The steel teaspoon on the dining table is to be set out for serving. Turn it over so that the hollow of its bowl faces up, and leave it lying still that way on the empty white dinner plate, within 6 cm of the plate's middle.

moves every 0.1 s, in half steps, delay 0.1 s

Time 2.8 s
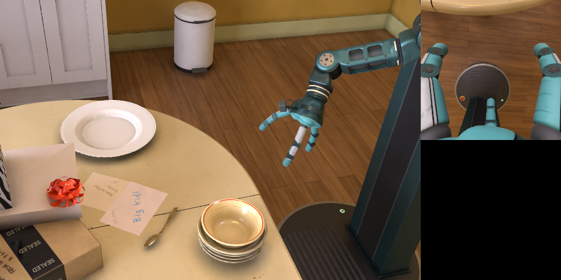C538 R566721528464593493511512599148t500416653i573542653m427542653e645636539

hold
R496498497502494502500t500506500i495497500m505497500
R491494494507482505500t500512500i490494500m510494500
R482490489513466508500t500511500i490494500m510494500
R476486484518452511500t500509500i491495500m509495500
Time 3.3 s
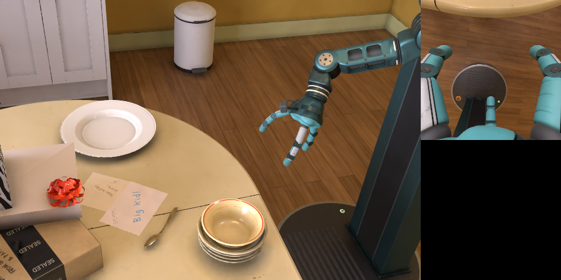C538 R565720527462592493503509600134t500425653i565538653m435538653e645636540

R471482479522440514500t500506500i491495500m509495500
R468478475526432514500t500505500i491495500m509495500
R466476472528428515500t500505500i491495500m509495500
R466476472530426517500t500507500i491495500m509495500
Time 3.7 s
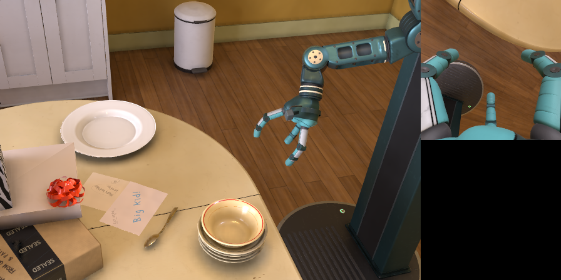C538 R559716522457590490460491591112t500433653i554531653m445531653e639638543

R466474472530426517500t500508500i491495500m509495500
R468472471530426515500t500508500i490494500m510494500
R466470470530426515500t500508500i490494500m510494500
R466470470530426515500t500508500i491495500m509495500
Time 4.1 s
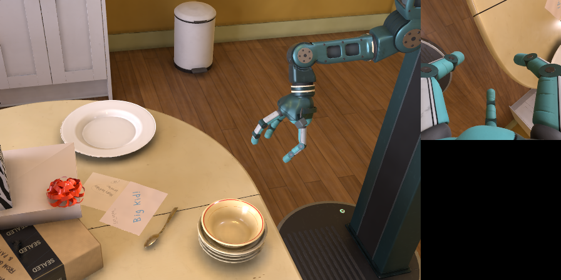C538 R552711516453587485422467554089t500442653i544525653m456525653e630639544

R463466468530428515500t500508500i495497500m504497500
R463464466530428515500t500509500m503498500
R461462465532426515500t500501499i497498499m503498499
R459460463532426515500t500509498i486492496m514492496
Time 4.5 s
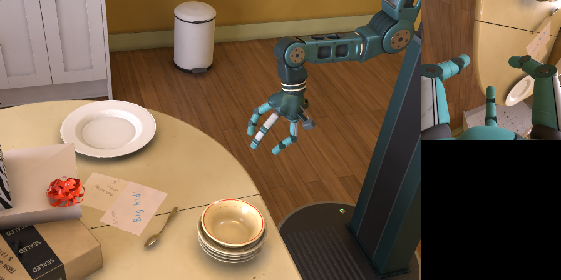C538 R544704509453585478413452500072t500453653i537521653m463521653e620639542

R456454460532428515500t500503500i500500499m500500499
R456452458530428515500t500504501i503502501m497502501
R455450454530426515500t500501501
R453446452530426515500
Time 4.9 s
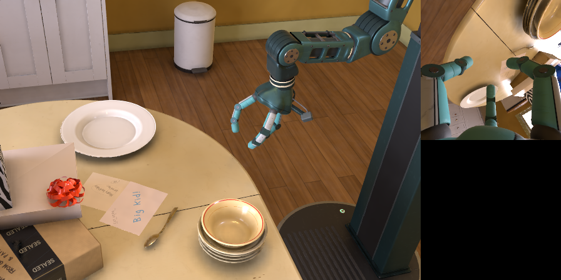C538 R536694501456586473433449446066t500457653i535520652m465520652e610638537

R451442450530426517500
R451440450528428517500
R451440450528428517500
R451438450528428517500
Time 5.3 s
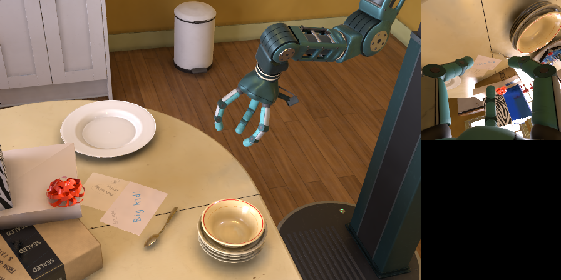C538 R526682491461587469477458412067t500458653i536521653m464521653e600635529

R451436450528428515500
R451434450526428514500
R451432452526428516500
R453432452526430516500
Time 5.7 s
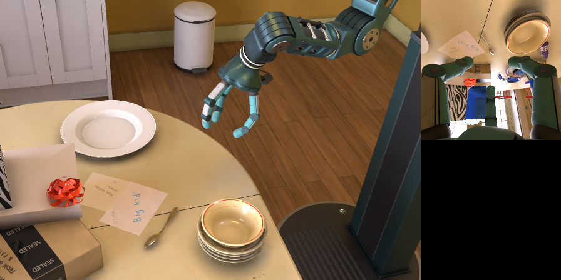C538 R516669480468589468528477407067t500458653i536521653m464521653e592630521

R455432452528430517500
R455432452528430517500
R455432450528430517500
R456432448526430516500
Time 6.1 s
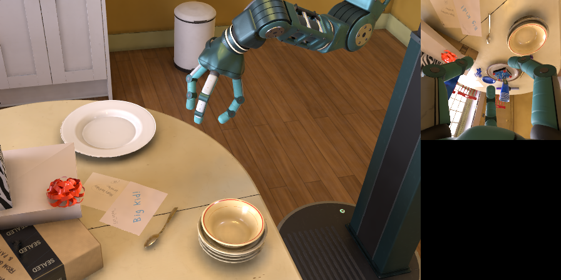C538 R506655470473592471572499431067t500458653i536521653m464521653e585624514

R458432449526430516500
R458432449528430517500
R458430447528430517500
R458430449526432516500
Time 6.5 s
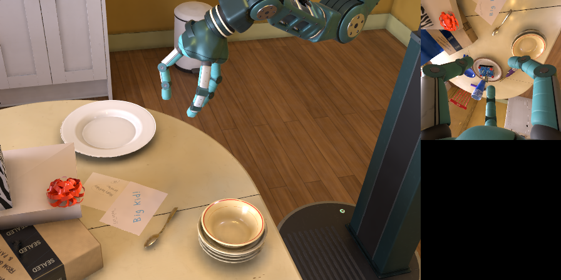C538 R497641459476594477595518476067t500458653i536521653m464521653e577616507

R459432451524436516500
R461434455521442518500
R466442462518452517500
R474454472512464514500
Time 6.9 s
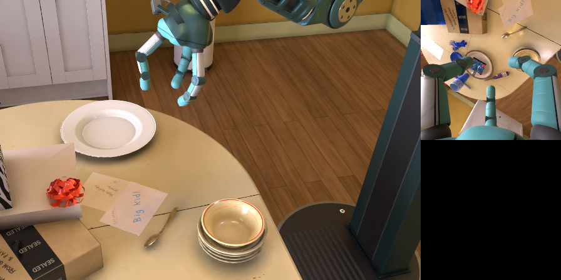C538 R489627449474595482593529522067t500458653i536521653m464521653e569605501

R484470483507478509500
hold
hold
R500502500500500500500
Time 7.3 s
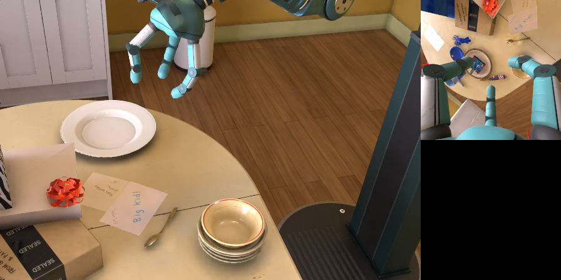C538 R486621446471594483587533536067t500458653i536521653m464521653e566599499

hold
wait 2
R502506500e500508500
R502514500e500516500
R500524500e500524500
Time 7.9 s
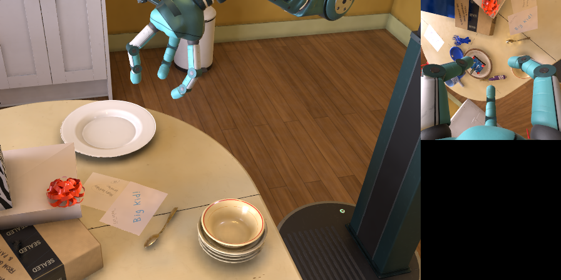C538 R486622446471594483587533536067t500458653i536521653m464521653e566600499

R498530500e500528500
R500536500e500536500
R500542500e500542500
R500548500e500546500
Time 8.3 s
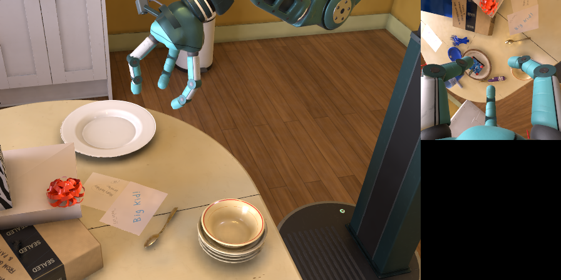C538 R486628446471594483587533536067t500458653i536521653m464521653e566606499

R500554500e502548502
R500550500e502546502
R500546500e500544500
R500542500e500544500
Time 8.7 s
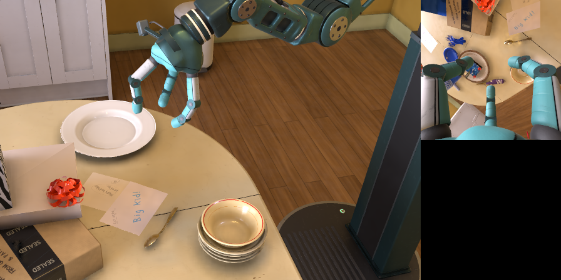C538 R486639446472594483587533536067t500458653i536521653m464521653e566615500

R500542500e500544500
R500542500e500544500
R500544500e500544500
R500546500e500544500
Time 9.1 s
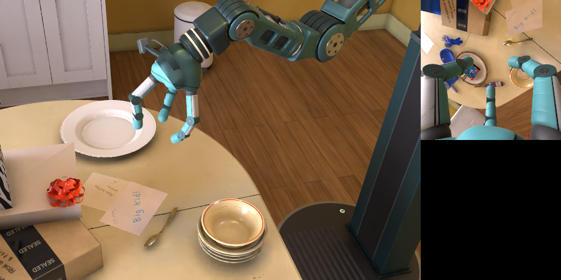C538 R486648446471594483587533536067t500458653i536521653m464521653e566625499

R500544500e500544500
R500544500e500544500
R500542500e500544500
R502540502e500544500
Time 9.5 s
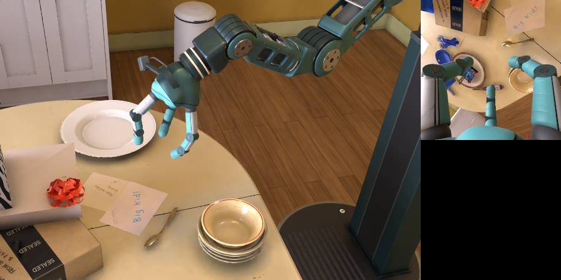C538 R486657446471594483587533536067t500458653i536521653m464521653e566634499

R500540502e500542500
R500540500e500540500
R500542500e500540500
R500540500e500540500
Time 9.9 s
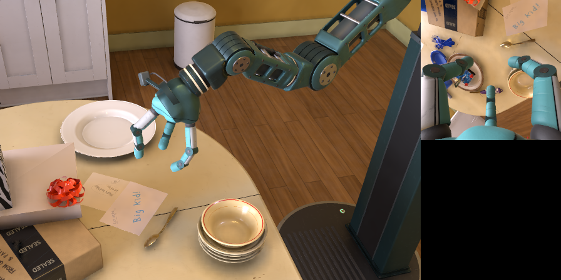C538 R486666446471594483587533536067t500458653i536521653m464521653e566643500

R500540500e500542500
R500544500e500544500
R500544500e500544500
R500542500e500542500
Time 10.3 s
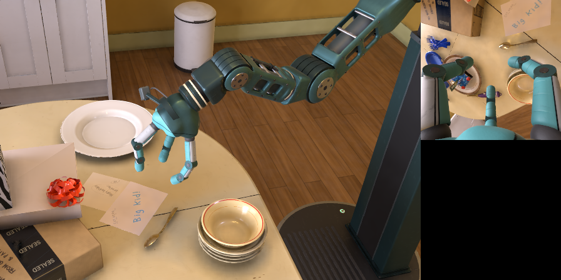C538 R486674446471594483587533536067t500458653i536521653m464521653e566651500

R500542500e500542500
R500540500e500542500
R500542500e500542500
R500542500e500542500
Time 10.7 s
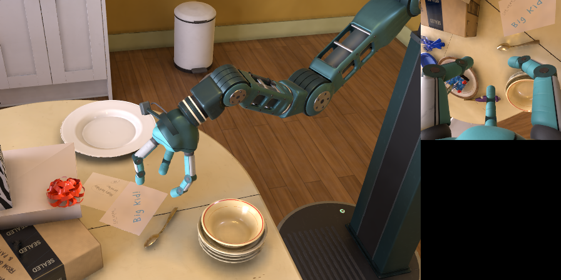C538 R486683446471594483587533536067t500458653i536521653m464521653e566660500

R500544500e500542500
R500542500e500542500
R500540500e500542500
R500540500e500542500
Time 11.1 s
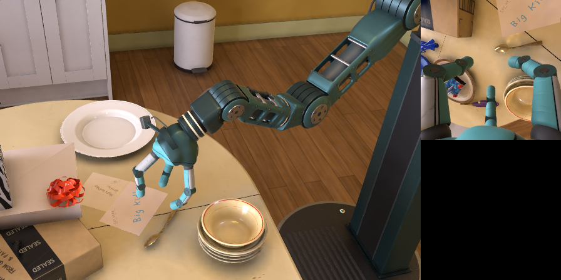C538 R486692446471594483587533536067t500458653i536521653m464521653e566669500

R500540500e500542500
R500542500e500542500
R500542500e500542500
R500542500e500542500
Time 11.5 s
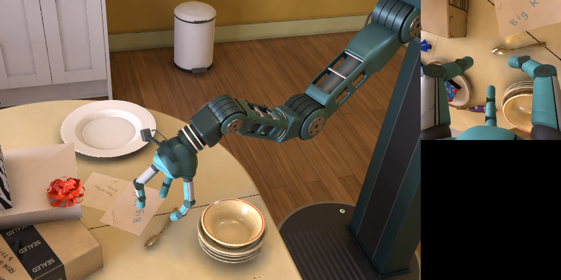C538 R486701446471594483587533536067t500458653i536521653m464521653e566677499

R502540500e500542500
R502534500e498540500
R500526500e496534497
R500518500e496522499
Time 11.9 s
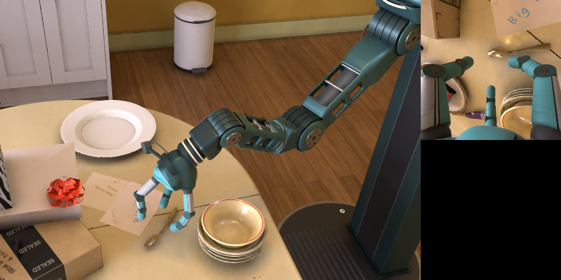C538 R486709446471594483587533536067t500458653i536521653m464521653e566686499

R500510500e498512500
hold
hold
hold
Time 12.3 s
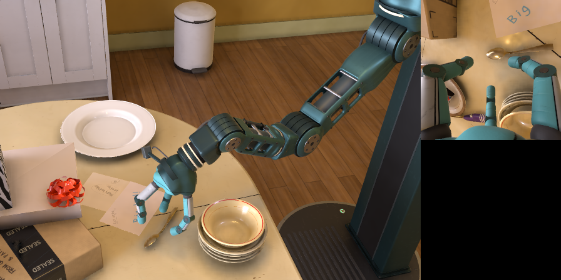C538 R486711446471594483587533536067t500458653i536521653m464521653e566689499

hold
Rt500515500i488493500m501499500
Rt500513503i492495503
Rt500514503i492495503
Rt500516500i491495502
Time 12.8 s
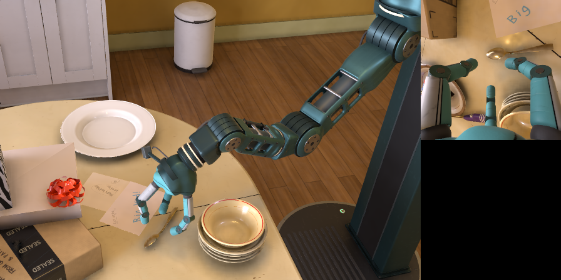C538 R486711446471594483587533536055t500468654i529517654m464521653e566689499

Rt500517497i488493499
Ri486492497
Ri488493497
hold
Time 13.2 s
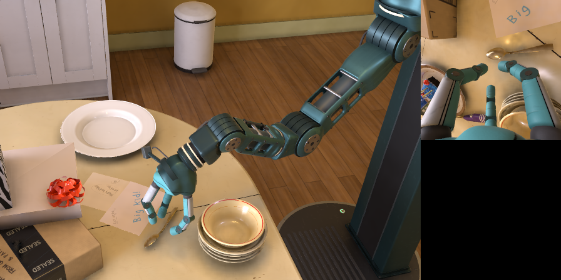C538 R486711446471594483587533536034t500486653i518510655m465520653e566689499

hold
hold
R489508504
R476518508
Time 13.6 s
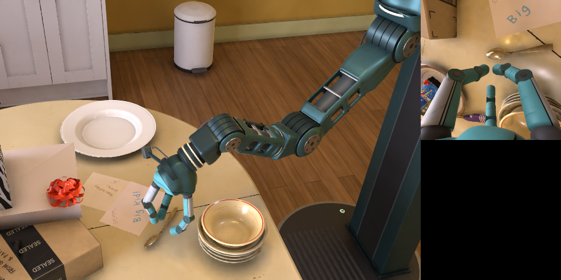C538 R486711446471594483587533536027t500488652i510506653m465520653e566689499

R468530513
R467540515500502500500
R474542512
R485538506
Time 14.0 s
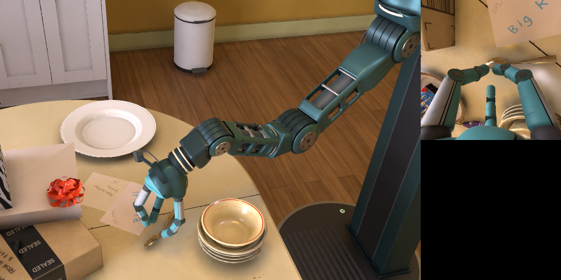C538 R480717448472594483588533535027t500488652i510506653m465520653e564688501

R494534501
R498532502
R500526500
R500520502
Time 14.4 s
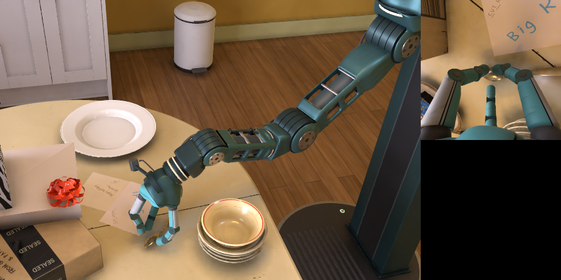C538 R478724449471594483588533535027t500488652i510506653m465520653e563689502

R500510500
hold
hold
Rm508495500
Rm508495503
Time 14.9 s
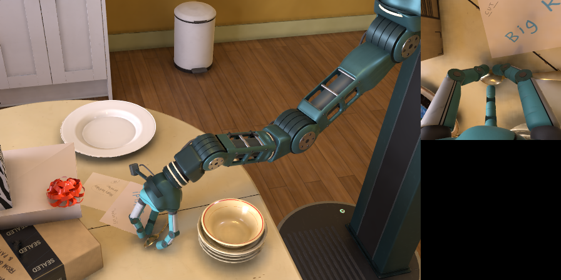C538 R478727449471594483588533535027t500488652i510506653m465520653e564689502

Rm515491497
Rm516491495
Rm517490494
Rm514492495
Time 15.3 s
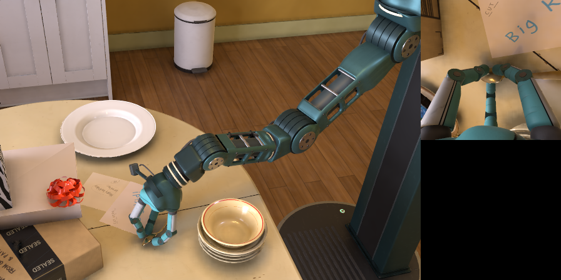C538 R478727449471594483588533535016t500488652i510506653m479512651e564689502

Rm513493495
Rm513493495
Rm512493494
Rm513493493
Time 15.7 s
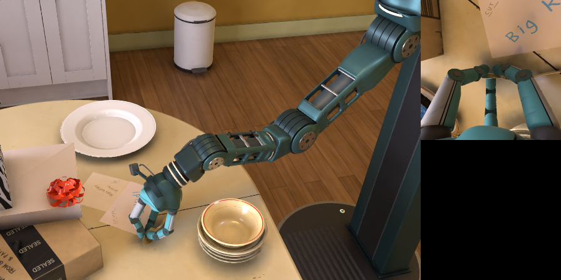C538 R478727449471594483588533535005t500488652i511506653m493504647e564689502

Rm513493492
Rt500503499i498499498
R500498500t500504499i497498498
R499486504t500506499i496498497
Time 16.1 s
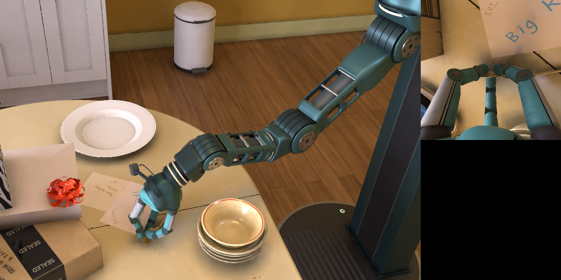C538 R478727449471594483588533535005t500486653i512507653m495503647e564689502

R498470510t500507498i495497497
R491454529498502500500
R484448552496508497500
R475450577493522495500
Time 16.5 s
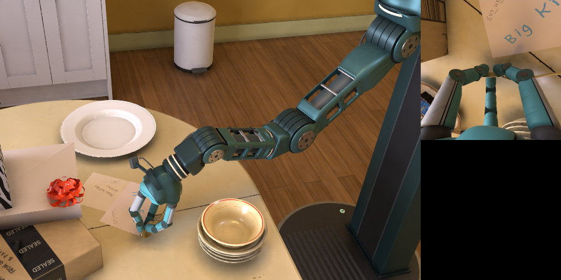C538 R478722452471594483588533535005t500487654i512507652m495503647e563689503

R471458593489536492500
R470468598485548492500
R470476598481554491500
R470482600477556492500
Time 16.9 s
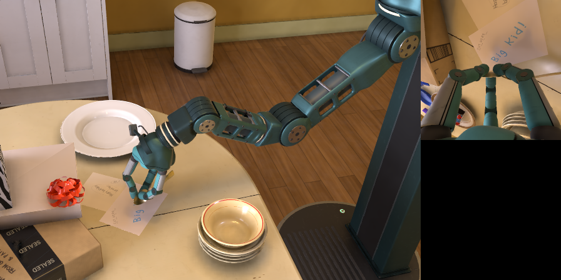C538 R472713469472594482595531511005t500487654i512507652m495503647e559689510

R470486600475558492500
R470488598473558494500
R470490597470560495500
R470494597470560495500
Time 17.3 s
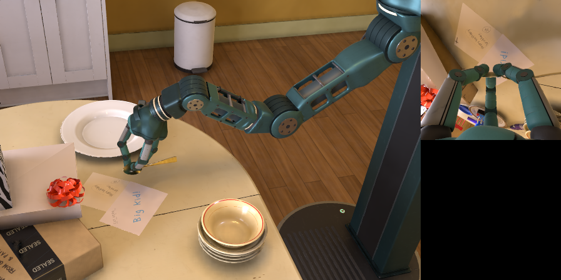C538 R466709490469592477592523467005t500487654i512507652m495503647e555689518

R470498597470560497500
R470500598470560499500
R472502597470560499500
R473502595471560501500
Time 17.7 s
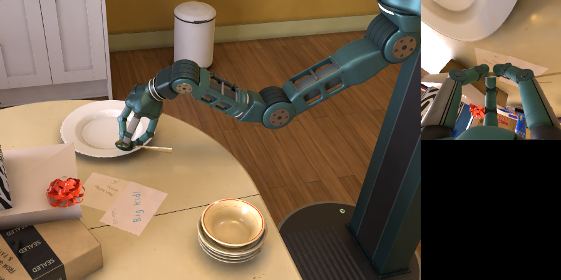C538 R459709510459587473569509428005t500487654i512507652m495503647e552689527

R473504595471560503500
R472508597473560504500
R470510597475562504500
R470512597479560507500
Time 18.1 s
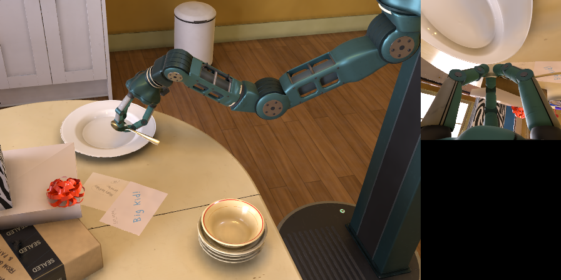C538 R453710530447581475532492406005t500487654i512507652m495503647e550687535

R471516595482558509500
R474518587487550508500
R478522573489540506500
R483524554493526505500
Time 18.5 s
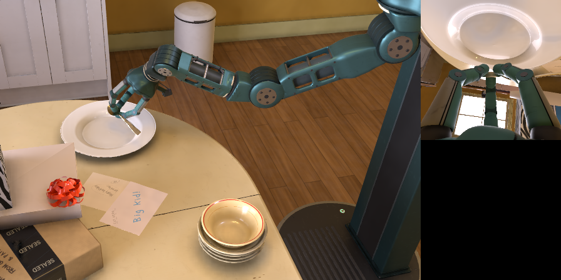C538 R447713549435575488494480402005t500487654i512507652m495503647e547682541

R489526533497514504500
R495516515
R499506504
hold
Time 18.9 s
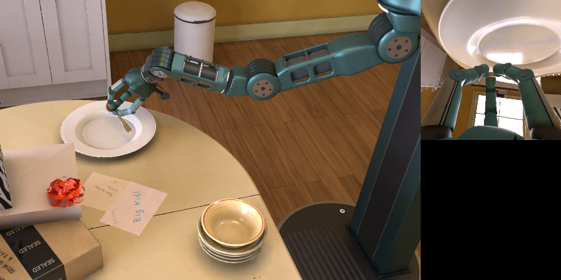C538 R444717558432573495482476405005t500487654i512507652m495503647e545679544

hold
hold
R500518500
R500536500
R500540500
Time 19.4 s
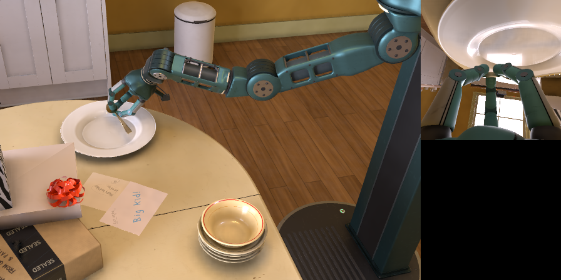C538 R444720558432573495482476404005t500487654i512507652m495503647e545680544

R500530500
R500520500
R500514500
hold
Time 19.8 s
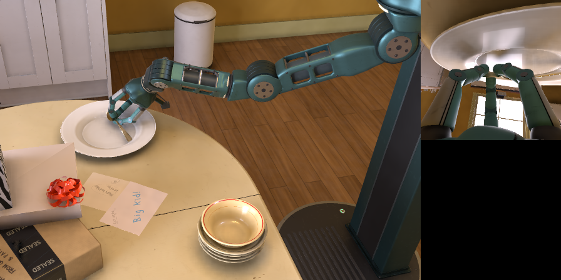C538 R444726558432573495482476405005t500487654i512507652m495503647e546680544

hold
hold
Rt500501498i498499500m489506503
Rt500501496i497498500m490506501
Rt500501496i496498500
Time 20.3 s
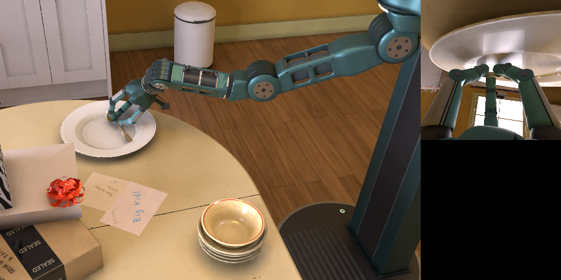C538 R444726558432573495482476404005t500488653i512507653m494503647e546680544

Rt500500499i498499500m491505501
Rt500499502i501500500m497502502
Rm500500501
hold
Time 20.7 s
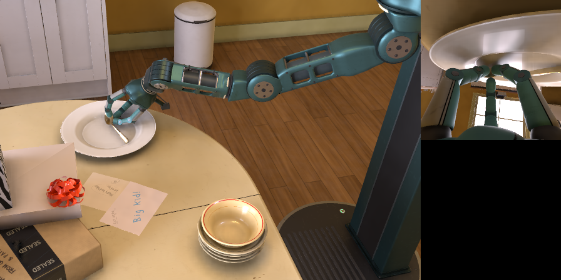C538 R444726558432573495482476404011t500488651i509505653m483510649e546680544

Rm502499501
Rm502499502
hold
hold
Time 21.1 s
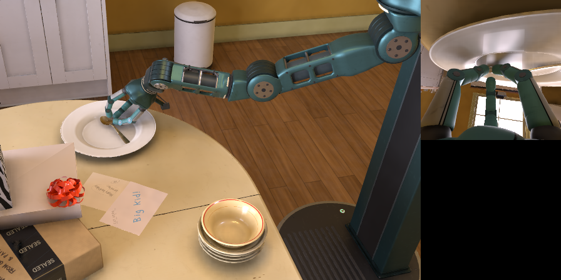C538 R444726558432573495482476404011t500488652i510506653m485509651e546680544

Rm501500501
R502498500t500496501i504503500m500500501
R508484501t500490501i509505500m495503501
R516468503t500485500i514508500m490506500
